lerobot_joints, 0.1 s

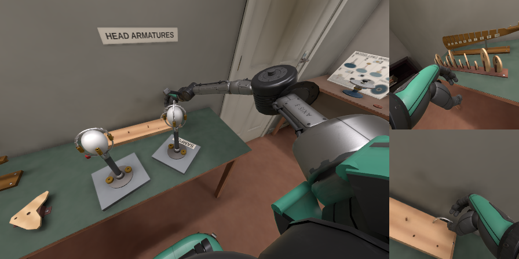R joints 98 33 -121 59 93 -14 38, 736 -206 118, 21 29 -94, 98 0 22, 20, tips 15 29 125, 23 64 126, 7 65 125, -10 40 66, -22 39 59. L joints 95 138 -119 123 -162 17 -95, 281 577 102, 40 -3 -92, -67 -69 -27, 35, tips 15 -22 124, 24 -72 125, 6 -72 126, -10 -40 66, -22 -39 60. Torso joints 251. Base. Head -27 38. Camera 128 -39 547, 62 -36 -69, -45 -89 5
{"right_j1.pos": 98.5, "right_j2.pos": 33.1, "right_j3.pos": -121.0, "right_j4.pos": 58.8, "right_j5.pos": 92.8, "right_j6.pos": -14.2, "right_j7.pos": 38.5, "right_grip.pos": 21, "right_thumb_x.pos": 14.7, "right_thumb_y.pos": 29.2, "right_thumb_z.pos": 124.9, "right_index_x.pos": 23.4, "right_index_y.pos": 64.1, "right_index_z.pos": 125.9, "right_middle_x.pos": 6.8, "right_middle_y.pos": 64.6, "right_middle_z.pos": 125.5, "right_ring_x.pos": -9.5, "right_ring_y.pos": 40.1, "right_ring_z.pos": 66.2, "right_little_x.pos": -21.5, "right_little_y.pos": 39.3, "right_little_z.pos": 59.5, "left_j1.pos": 95.0, "left_j2.pos": 137.8, "left_j3.pos": -119.5, "left_j4.pos": 122.9, "left_j5.pos": -161.7, "left_j6.pos": 17.1, "left_j7.pos": -95.2, "left_grip.pos": 36, "left_thumb_x.pos": 15.4, "left_thumb_y.pos": -22.0, "left_thumb_z.pos": 123.9, "left_index_x.pos": 24.0, "left_index_y.pos": -71.6, "left_index_z.pos": 125.4, "left_middle_x.pos": 6.1, "left_middle_y.pos": -71.7, "left_middle_z.pos": 125.6, "left_ring_x.pos": -10.0, "left_ring_y.pos": -40.0, "left_ring_z.pos": 65.8, "left_little_x.pos": -21.5, "left_little_y.pos": -38.9, "left_little_z.pos": 59.7, "t1.pos": 250.8, "forward.pos": 0.0, "left.pos": 0.0, "turn_left.pos": 0.0, "pan.pos": -27.1, "tilt.pos": 38.0}

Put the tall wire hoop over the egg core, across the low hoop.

{"right_j1.pos": 96.5, "right_j2.pos": 30.0, "right_j3.pos": -122.9, "right_j4.pos": 53.6, "right_j5.pos": 92.9, "right_j6.pos": -12.3, "right_j7.pos": 41.9, "right_grip.pos": 21, "right_thumb_x.pos": 14.6, "right_thumb_y.pos": 29.3, "right_thumb_z.pos": 124.9, "right_index_x.pos": 23.4, "right_index_y.pos": 64.1, "right_index_z.pos": 125.9, "right_middle_x.pos": 6.8, "right_middle_y.pos": 64.5, "right_middle_z.pos": 125.5, "right_ring_x.pos": -9.5, "right_ring_y.pos": 40.2, "right_ring_z.pos": 66.3, "right_little_x.pos": -21.2, "right_little_y.pos": 39.4, "right_little_z.pos": 58.9, "left_j1.pos": 94.9, "left_j2.pos": 137.9, "left_j3.pos": -119.4, "left_j4.pos": 122.9, "left_j5.pos": -161.6, "left_j6.pos": 17.1, "left_j7.pos": -95.2, "left_grip.pos": 36, "left_thumb_x.pos": 15.4, "left_thumb_y.pos": -21.6, "left_thumb_z.pos": 124.0, "left_index_x.pos": 24.0, "left_index_y.pos": -71.7, "left_index_z.pos": 125.3, "left_middle_x.pos": 6.1, "left_middle_y.pos": -71.6, "left_middle_z.pos": 125.6, "left_ring_x.pos": -9.9, "left_ring_y.pos": -40.1, "left_ring_z.pos": 65.8, "left_little_x.pos": -21.0, "left_little_y.pos": -38.9, "left_little_z.pos": 59.2, "t1.pos": 250.4, "forward.pos": 0.0, "left.pos": 0.1, "turn_left.pos": 0.0, "pan.pos": -27.0, "tilt.pos": 38.0}
